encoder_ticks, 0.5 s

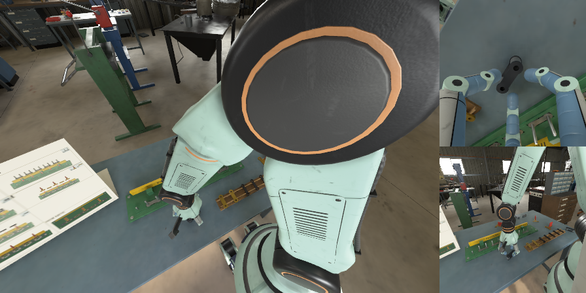R joints -40 11 139 -14 24 37, 222 200 37, 0 0 -100, 97 26 0, 37, tips 0 -27 146, 23 14 147, -23 13 147. Torso joints 261. Base. Head -28 52. Camera 40 175 642, 54 -29 -79, -47 -88 0
1597,2170,3633,1891,2317,2472,37,0,-27,146,23,14,147,-23,13,147,261,0,0,2048,1729,2639

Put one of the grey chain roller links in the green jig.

1600,2198,3638,1868,2283,2493,18,0,-16,146,14,8,147,-14,8,146,261,0,0,2048,1729,2639
